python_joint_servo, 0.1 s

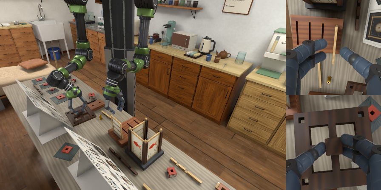R joints 4 -5 96 48 -102 34, 466 -113 160, 39 37 -84, 71 -70 2, 21, tips 0 -18 145, 12 20 146, -12 19 147. L joints -12 2 109 9 -77 149, 519 135 246, 2 19 -98, 76 -64 -11, 21, tips 0 19 146, 12 -18 147, -12 -19 147. Torso joints 779. Base. Camera 1198 354 795, -84 -10 -54, -14 99 4
right.servo_j([0.072, -0.088, 1.669, 0.834, -1.789, 0.588])
right.gripper.move(0.021)
right.move_thumb(0.000, -0.018, 0.145)
right.move_index(0.012, 0.020, 0.146)
right.move_middle(-0.012, 0.019, 0.147)
left.servo_j([-0.214, 0.039, 1.894, 0.159, -1.341, 2.600])
left.gripper.move(0.021)
left.move_thumb(0.000, 0.019, 0.146)
left.move_index(0.012, -0.018, 0.147)
left.move_middle(-0.012, -0.019, 0.147)
torso.move(0.779)
base.move(0.000, 0.000, 0.000)

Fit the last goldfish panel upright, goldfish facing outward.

right.servo_j([0.072, -0.090, 1.674, 0.833, -1.788, 0.591])
right.gripper.move(0.006)
right.move_thumb(0.000, -0.003, 0.140)
right.move_index(0.012, 0.009, 0.143)
right.move_middle(-0.012, 0.008, 0.143)
left.servo_j([-0.209, 0.046, 1.867, 0.171, -1.328, 2.611])
